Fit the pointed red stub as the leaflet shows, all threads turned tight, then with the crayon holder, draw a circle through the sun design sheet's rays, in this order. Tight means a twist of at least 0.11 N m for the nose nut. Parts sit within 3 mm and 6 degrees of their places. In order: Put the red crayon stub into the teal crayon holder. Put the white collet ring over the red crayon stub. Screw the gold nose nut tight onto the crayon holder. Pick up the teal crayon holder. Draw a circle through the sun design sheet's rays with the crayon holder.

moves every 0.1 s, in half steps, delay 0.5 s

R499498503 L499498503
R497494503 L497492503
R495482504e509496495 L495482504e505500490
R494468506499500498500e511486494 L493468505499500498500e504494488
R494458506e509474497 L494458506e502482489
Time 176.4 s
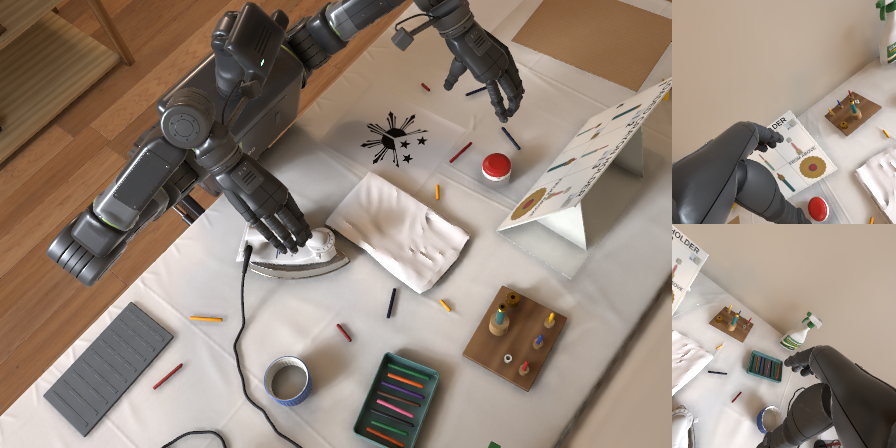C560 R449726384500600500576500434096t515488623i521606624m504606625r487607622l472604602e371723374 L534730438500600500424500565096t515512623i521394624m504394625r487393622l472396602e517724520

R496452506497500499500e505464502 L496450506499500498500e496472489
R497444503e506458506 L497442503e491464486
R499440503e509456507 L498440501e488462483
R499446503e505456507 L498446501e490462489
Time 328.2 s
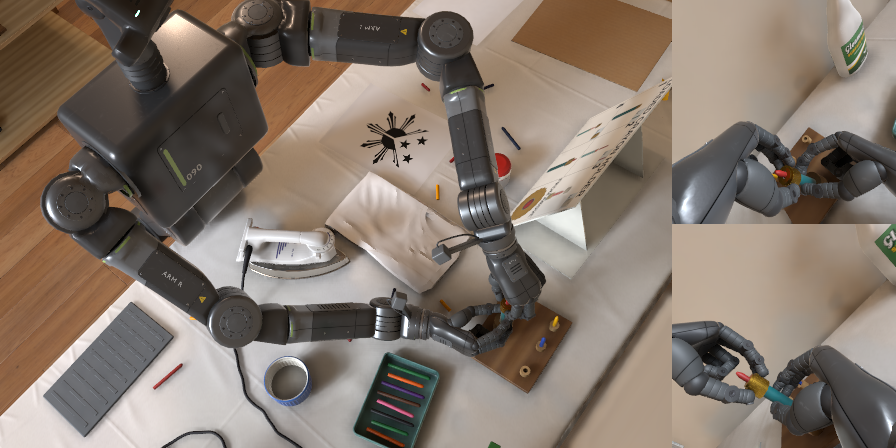C560 R541801365591500542542500409010t515533624i524559625m507559625r490543556l478542551e419769360 L543789366500600500447500585021t515475625i524441626m506438625r490460566l478461560e521722463

Lt501481494i498509497m499510496
Lr500500497
Lr500500497l500500498
Rt503529487i497486494m498485492 Ll500500498
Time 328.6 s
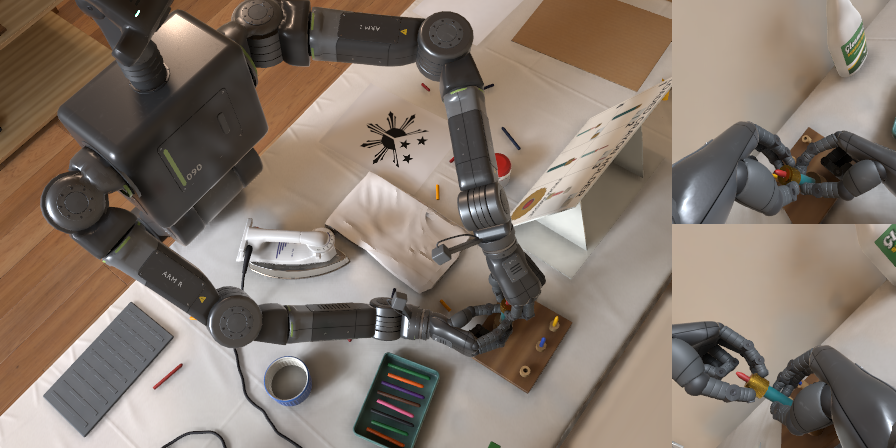C560 R541801365591500542542500409010t515533624i524559625m507559625r490543556l478542551e419769360 L543789366500600500447500585017t515472624i524441625m506440625r490460563l479461557e521722463

Rt504532486i497485494m498484492
Rt504532485i497484493m498483491 Lr500499498l500499498
Rt504532485
hold
Lr499499499l500499499
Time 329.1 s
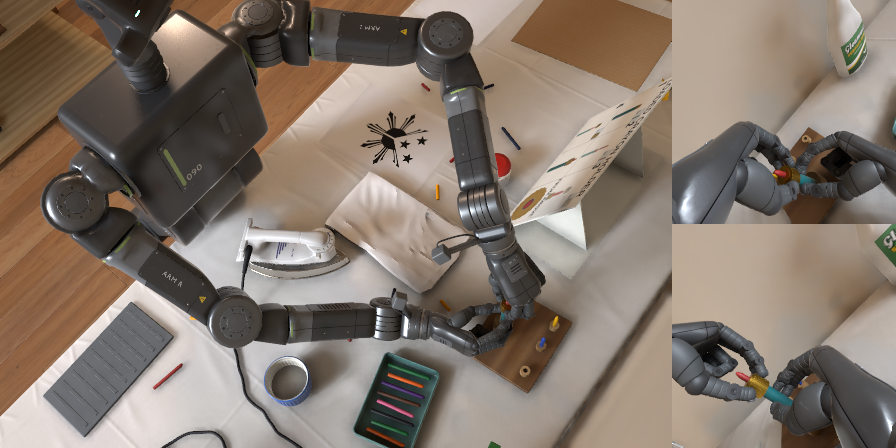C560 R541801365591500542542500409010t515533624i524559625m507559625r490543556l478542551e419769360 L543789366500600500447500585015t516471624i523441625m505440625r490460560l479460554e521722463

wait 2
L498496501500502500500t500482495r500498499
L496496501500510500500
L496496501500520500500
L498496501500526500500
L497496499500528500500
L497496499500528500500t499481494i499510497m500511495
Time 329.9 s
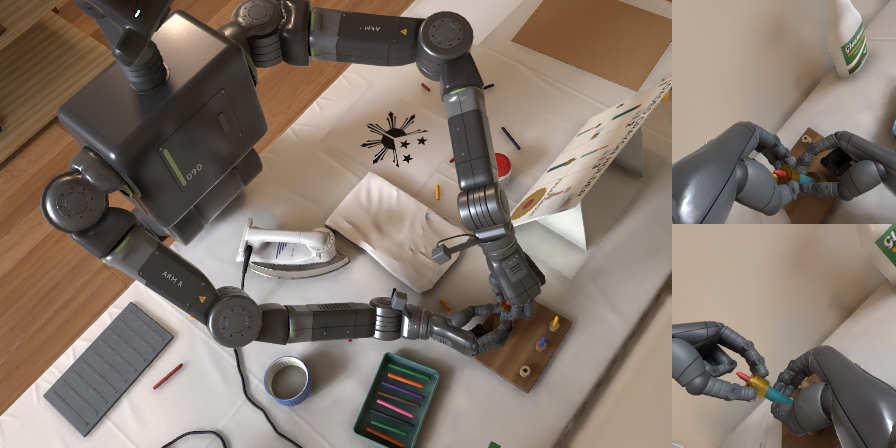C560 R541800365591500542542500409009t515534624i523558625m506559625r490543556l478542551e419769360 L543789366500600500447500585015t516471624i523441625m505440625r490459556l478458551e521722463

L496496501500528500500t498478492i498511496m500512494
L496496501500528500500t498476491i498512496m500513494
L498496501500530500500t498474490i498512495m500514493
L497496499500530500500t498475490i498512495
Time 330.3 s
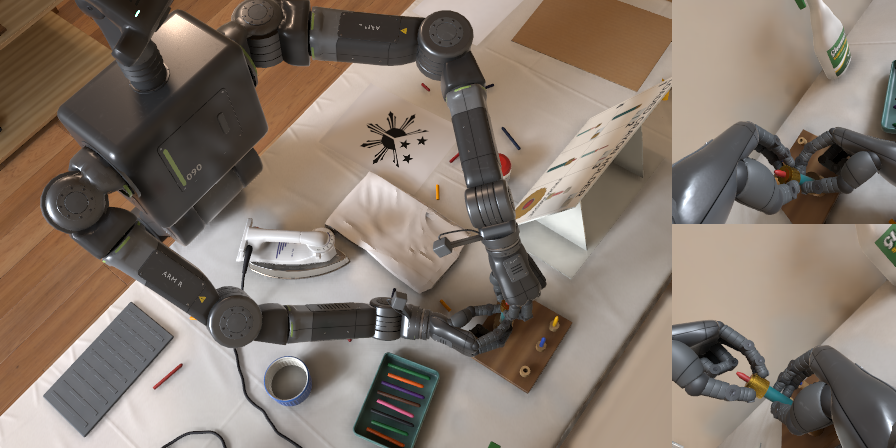C560 R541800365591500542542500409009t515534624i523558625m506558625r490543556l478542551e419769360 L543789366500600500459500591015t516471624i523441625m505440625r490457556l478458551e521722464

L496496499500528500500
Rt503533485i498485494m499485493 L496496499500528500500
L496496499500528500500t496476491
L496496499500522500500
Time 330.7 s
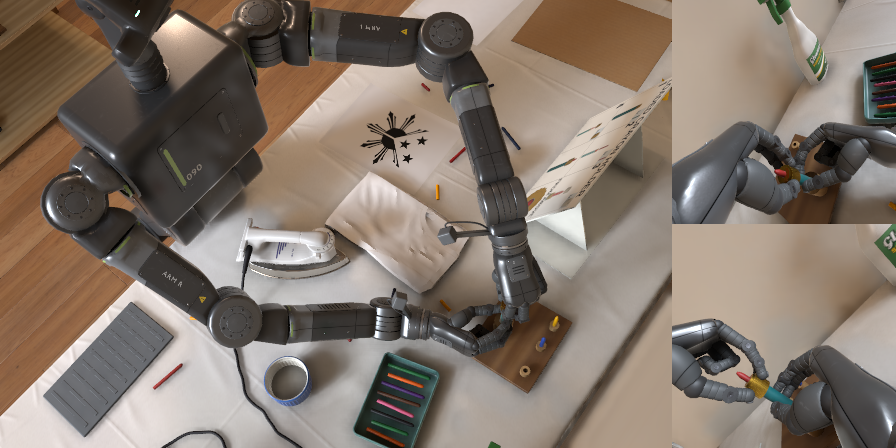C560 R541800365591500542542500409009t515534624i523558625m506558625r490543556l478542551e419769360 L543789366500600500478500597014t517470624i524442625m505440625r490457556l478458551e521724464

L496496499500514500500t495477491i497513495
L496496499500510500500
L496496499500510500500
L496496499500510500500
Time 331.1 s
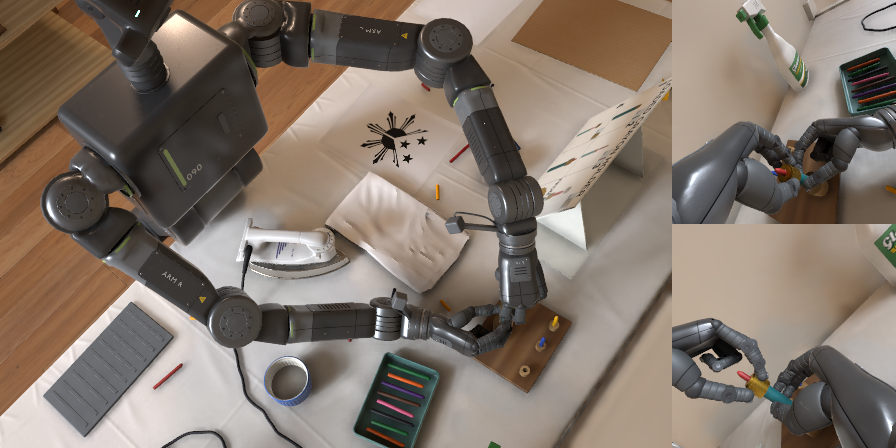C560 R541800365591500542542500409009t515533624i523558625m505558625r490543556l478542551e419769360 L543789366500600500497500600013t518469624i524441625m504441625r490457556l478458551e521726463

L496496499500510500500e499500492
Lt494477491e501496496
hold
hold
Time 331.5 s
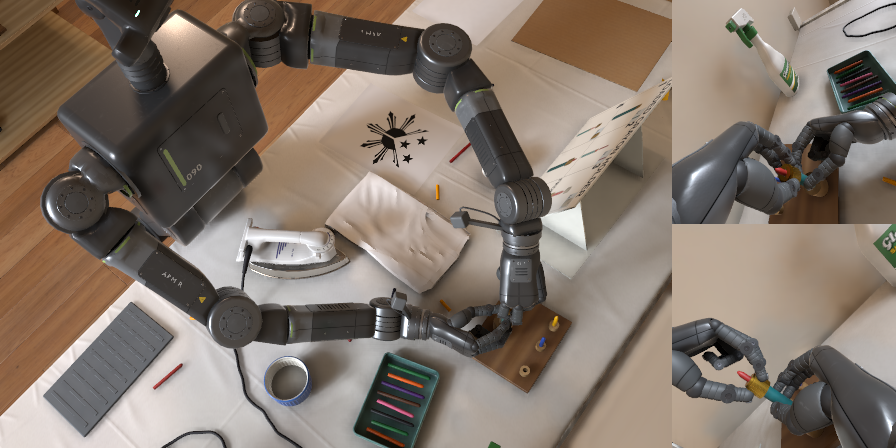C560 R541800365591500542542500409010t515533624i523558625m505558625r490543556l478542551e419769360 L543789366500600500507500600013t518469624i524441625m504441625r490457556l478458551e520728461

L498496501
hold
Rt502530487i499487495m501487494 Lt497488497i498507498m501507497
Rt501528488i499488496m501489495 Lt501500500i500501500m500501500
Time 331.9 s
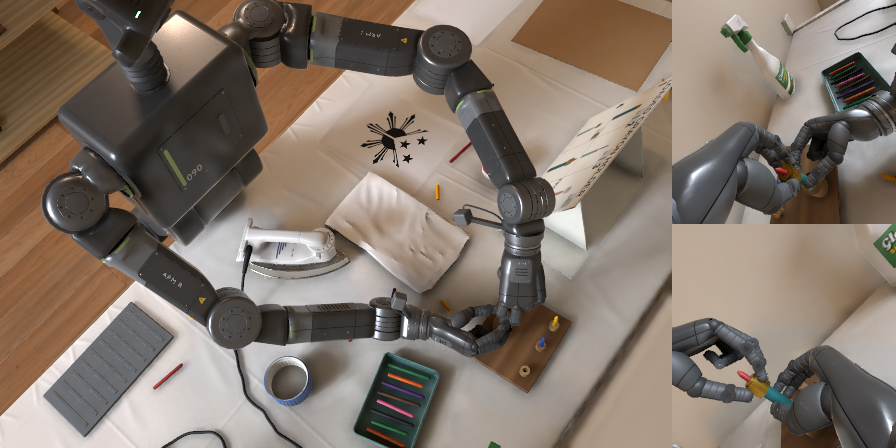C560 R541800365591500542542500409010t515533624i523558625m505558625r490543556l478542551e419769359 L543789366500600500512500599013t517469624i524441625m504441625r490457556l478458551e520728460

Rt501527489i499489496 Lt500501500i500499500m500499500
Rt500525490i498490497m498490496 Lt500501499i500498499m500497500
Li500498500m500497500
Rt500524491 Lt499501499i500497500m500497500
Rt500523491 Lt499507500i500490500m500490500r500501504l500501503
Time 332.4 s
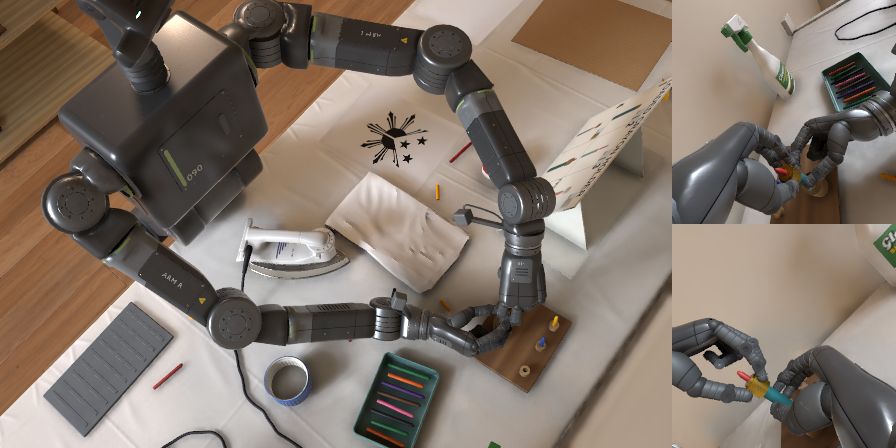C560 R541801365591500542542500409010t515533624i524558625m507558625r490543556l478542551e419769359 L543789366500600500511500599014t516470624i524441625m504441625r490457556l478458551e520728460

Rt500522492m500489495 Lt499508500m501491500r500501503
Ri498490496 Lt499505501r500502507l501502506
Lt500500501i499497500m502498500r500501504l500501503
Rm499490495 Lm501499500
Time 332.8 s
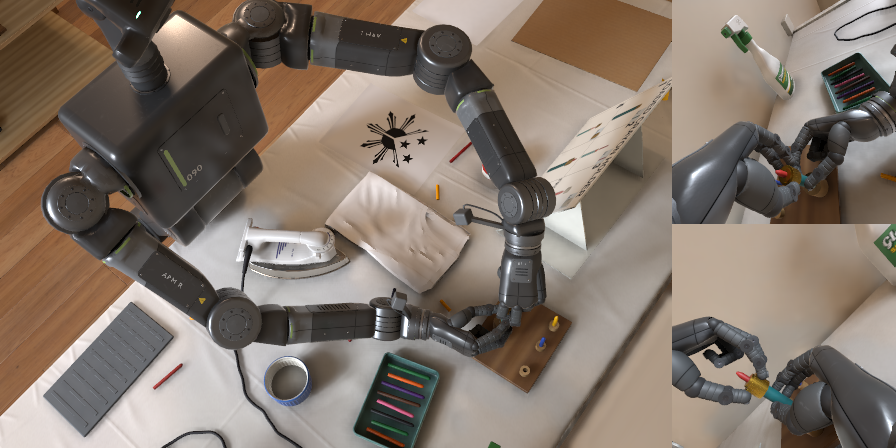C560 R541800365591500542542500409010t515534624i524558626m506559626r490543556l478542551e419769359 L543789366500600500512500599020t516473624i525439625m504438625r490457556l478458551e520728460

Lr500500502l500500502
hold
Lr500500502
L498484501t500505500i500494501m500494500r500500502l501500502
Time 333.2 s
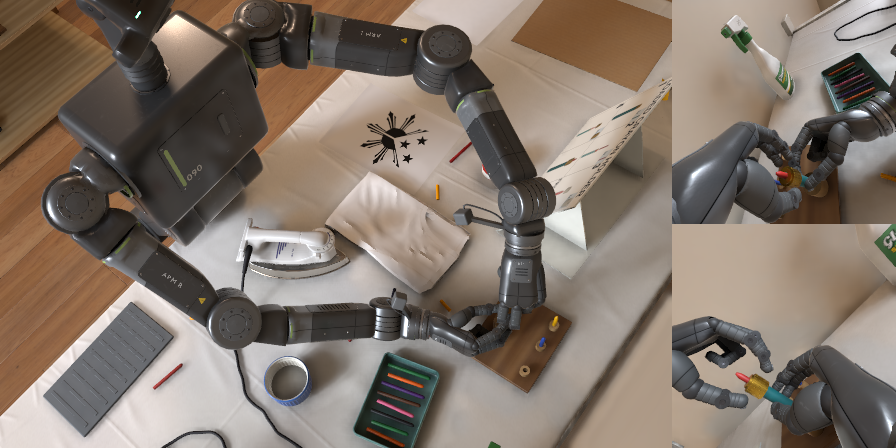C560 R541800365591500542542500409010t515533624i524558625m506559626r490543556l478542551e419769359 L543789366500600500512500599036t515480624i524429625m505429625r490459561l479460555e520728460

L498460501t500511500i500489501m500489500
L503432501t500516500i500484500m500484500
L511410500t500518500i500483500m500483500
R497488499 L526406501t500518500i500482500m500482500r500501501
R497470499e495494485 L537414502t500515499m500485500e500458483
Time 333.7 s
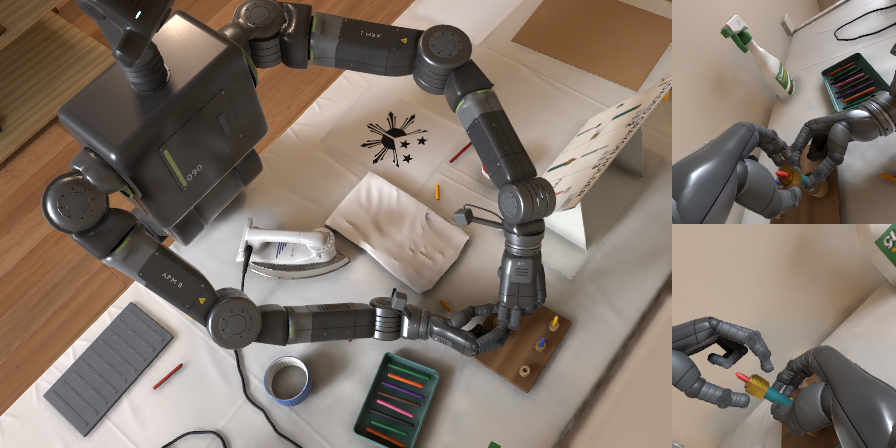C560 R541800365591500542542500409010t515533624i524558625m506558626r490543556l478542551e419769359 L543789366500600500512500599035t515478625i523428625m506428625r490459564l478461558e520728460

R497452499e489492474 L539428501i500493500
R498444501499500498500e488492472 L530444502i500497500
R496446499t502523492 L518464502
R498444501
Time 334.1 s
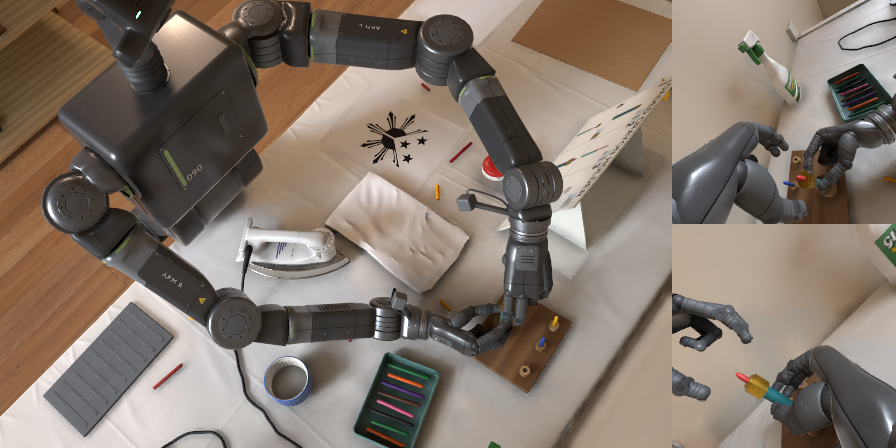C560 R541800365591500542542500409010t515533624i524558625m506558625r490543556l478542551e419769359 L544775366500600500512500599072t515496625i524409626m506410625r490459565l479461559e521723461

R498438501e494486472
R498424501e496478465
R496422499e496476465 L497498499
R496432499e499478473
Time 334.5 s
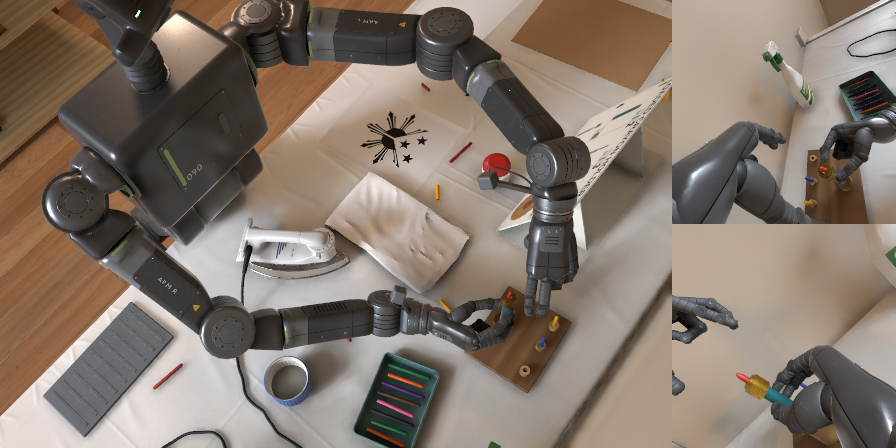C560 R541792365591500542542500409010t514533624i524558625m506558625r490543556l478542551e417768355 L552763367500600500512500599095t515508624i524398626m506398625r490460566l479461559e521716458

R498452501
R498476501
hold
hold
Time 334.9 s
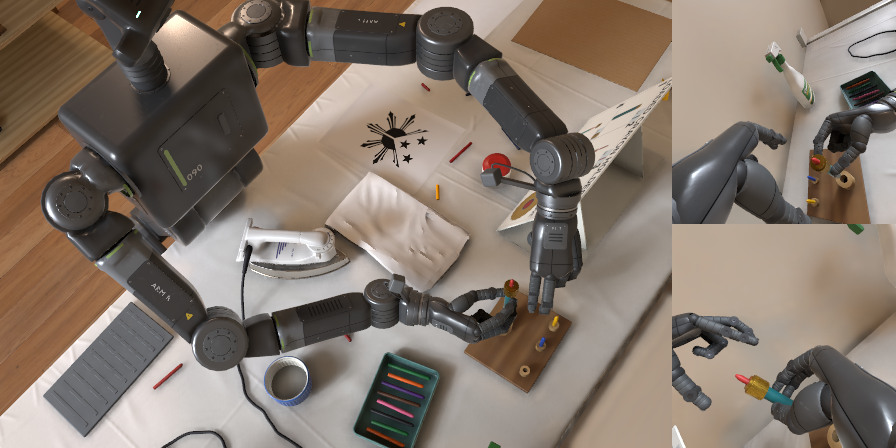C560 R541779365591500542542500409010t514533624i524558625m506559626r490543556l478542551e415766349 L553762367500600500512500599095t515508624i524399626m506398625r490460566l479461559e521715458

Rt503522491i497490496
B496504500
B489511500
B480519500
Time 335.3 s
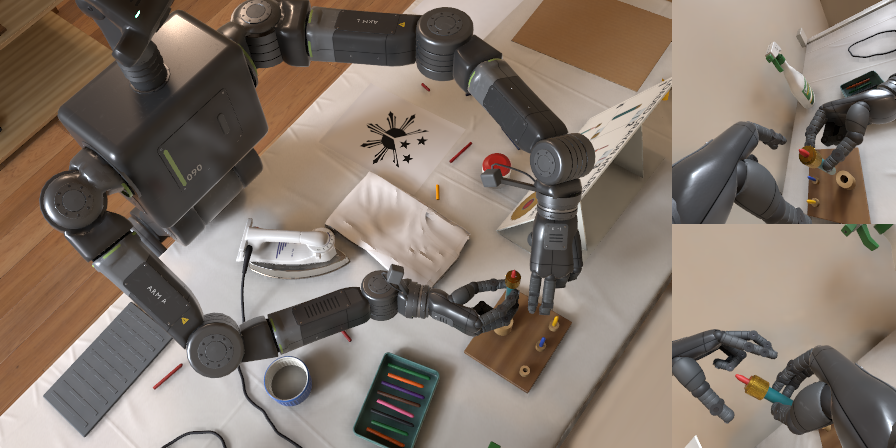C560 R541772365591500542542500409010t514533624i524558625m506559626r490543556l478542551e415763345 L553762366500600500512500599095t515508624i524399626m506398625r490460566l479461559e521715458

B472527500
L498494511 B465534500
B460540500
B456544500
B453545500
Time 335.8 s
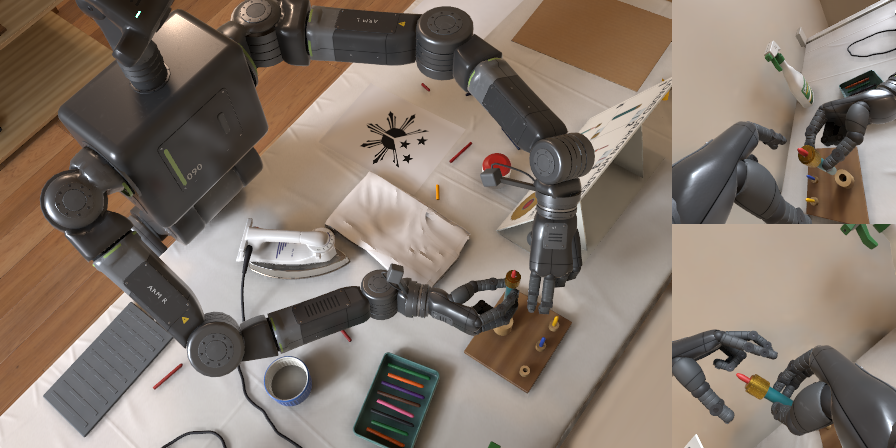C560 R541772366591500542542500409010t514533624i523558625m505559626r490543556l478542551e414763348 L552762368500600501512499599095t515508624i524399626m506398625r490460566l479461559e521715460

B451547500
B452547500
B454545500
B457542500
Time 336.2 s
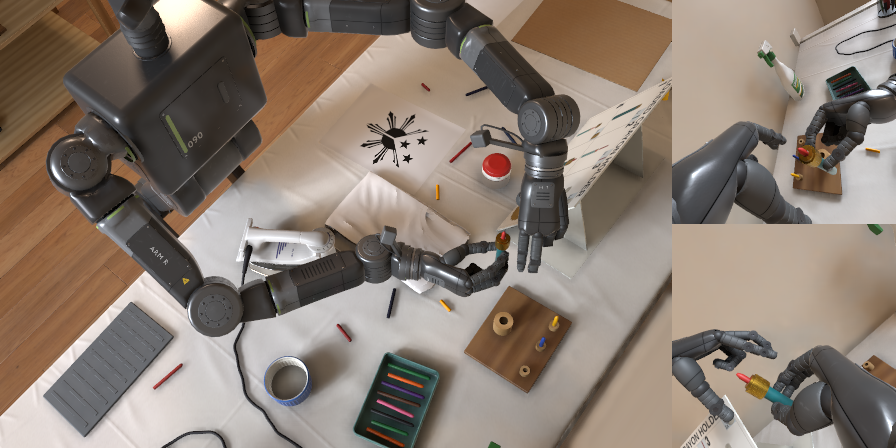C560 R539772387591500542542500409010t514533624i523558625m505559626r490543556l478542551e413763367 L550761389500600500512500599095t515508624i524399626m506398625r490460566l479461559e519715481

B462538500
B468532500
B474525500
B482517500
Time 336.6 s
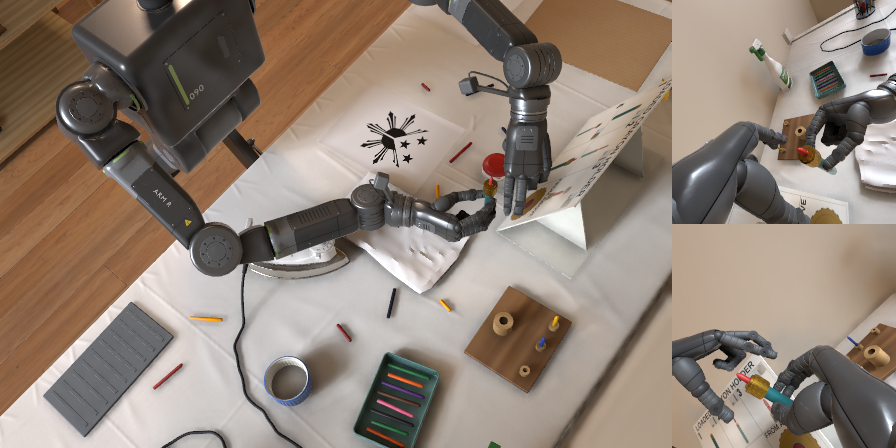C560 R537772415591500542542500409010t514533624i523558625m505559626r490543556l478542551e410763395 L548761417500600500512500599095t515508624i524399626m506398625r490460566l479461559e517715508

B490509500
hold
hold
hold
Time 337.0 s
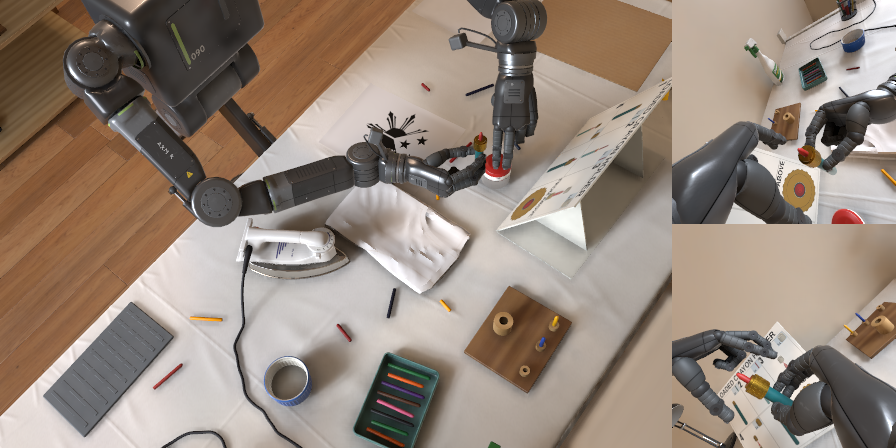C560 R535772439591500542542500409010t514533624i523558625m505559626r490543556l478542551e409763418 L547762440500600500512500599095t515508624i524399626m506398625r490460566l479461559e515715531

hold
hold
hold
hold
